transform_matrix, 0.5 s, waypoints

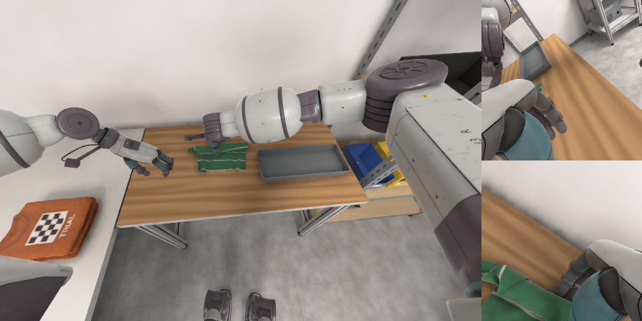R 669 182 828, -1 0 -100, 98 21 -1, 42, tips 21 27 153, 30 89 155, 6 89 154. L 463 360 899, 0 0 -100, -20 98 0, 49, tips 21 -23 153, 30 -92 155, 5 -93 154. Camera 186 9 1433, 57 7 -82, 13 -99 0
right matrix: -0.213 0.977 -0.014 0.669 0.977 0.213 0.001 0.182 0.004 -0.013 -1.000 0.828; gripper: 0.042; thumb: 0.021 0.027 0.153; index: 0.030 0.089 0.155; middle: 0.006 0.089 0.154
left matrix: -0.980 -0.200 0.001 0.463 -0.200 0.980 -0.001 0.360 0.000 -0.001 -1.000 0.899; gripper: 0.049; thumb: 0.021 -0.023 0.153; index: 0.030 -0.092 0.155; middle: 0.005 -0.093 0.154

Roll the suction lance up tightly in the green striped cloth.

right matrix: -0.206 0.944 -0.257 0.667 0.978 0.201 -0.045 0.181 0.009 -0.260 -0.965 0.871; index: 0.030 0.090 0.155
left matrix: -0.980 -0.200 0.001 0.463 -0.200 0.980 -0.001 0.360 -0.001 -0.001 -1.000 0.899; thumb: 0.022 -0.023 0.153; middle: 0.006 -0.092 0.154
